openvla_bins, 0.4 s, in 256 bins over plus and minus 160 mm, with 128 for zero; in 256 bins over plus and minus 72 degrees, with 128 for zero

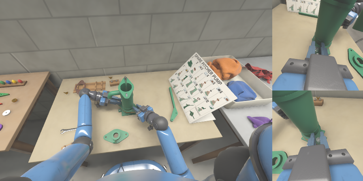R 1 114 734, -54 -24 80, 79 -48 39, 19. L -117 75 765, 94 24 24, -3 78 -63, 19. Base. Camera 716, 0 -63 -78

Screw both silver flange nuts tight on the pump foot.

128 128 129 127 99 93 52 129 129 128 128 99 93 52 128 128 128
